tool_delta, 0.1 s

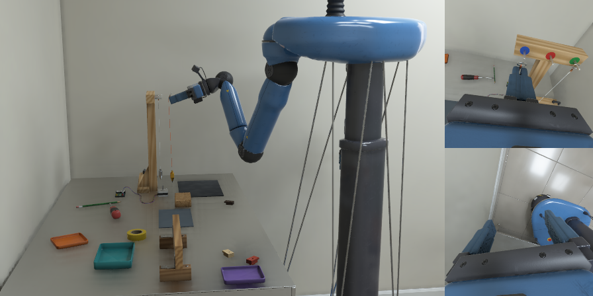R 592 592 2500, 1 100 5, 59 4 -81, 94. L -203 236 2239, -94 34 -10, -11 -2 99, 3. Base. Camera 1430, 0 19 98, 100 1 0

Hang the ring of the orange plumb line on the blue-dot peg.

R500500500 L493506504501498502501 B500500500
